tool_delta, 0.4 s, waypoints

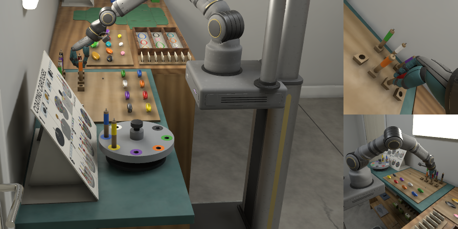R -321 713 1929, 0 100 1, -99 0 -16, 5, tips 13 30 105, 21 45 106, 6 50 106. Base. Camera 785, 2 43 90, 100 -5 0

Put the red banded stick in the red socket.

R509494443500501499495t500507499i500497500m500495498 B500500500
